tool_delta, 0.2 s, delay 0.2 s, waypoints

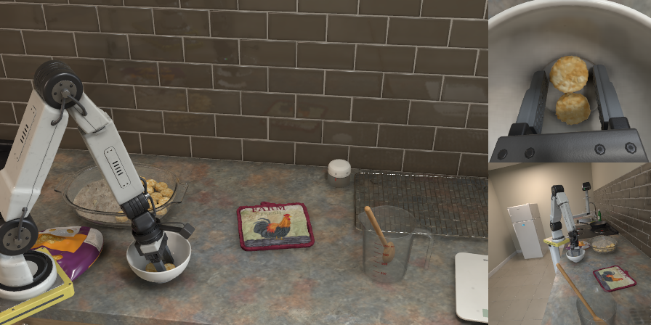R -209 1107 1252, 31 95 -4, -13 0 -99, 41. Camera 2045, -1 55 84, 100 2 0

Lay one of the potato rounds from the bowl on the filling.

R500500500500500500494
